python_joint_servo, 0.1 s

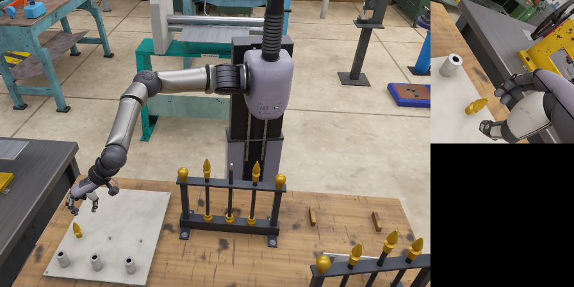R joints 131 76 28 73 61 61 -89, 460 -616 114, 9 -9 -99, 15 -98 10, 35, tips 13 15 104, 20 63 105, 5 63 105, -8 34 56. Torso joints 828. Base. Camera 1178 -276 906, -79 6 -61, 7 100 0
arm.servo_j([2.282, 1.323, 0.487, 1.272, 1.057, 1.059, -1.547])
arm.gripper.move(0.035)
arm.move_thumb(0.013, 0.015, 0.104)
arm.move_index(0.020, 0.063, 0.105)
arm.move_middle(0.005, 0.063, 0.105)
arm.move_ring(-0.008, 0.034, 0.056)
torso.move(0.828)
base.move(0.000, 0.000, 0.000)

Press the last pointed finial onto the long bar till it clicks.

arm.servo_j([1.913, 1.120, 0.567, 0.835, 1.485, 0.905, -1.793])
arm.gripper.move(0.036)
arm.move_thumb(0.013, 0.016, 0.104)
arm.move_index(0.020, 0.064, 0.105)
arm.move_middle(0.005, 0.064, 0.105)
arm.move_ring(-0.009, 0.034, 0.055)
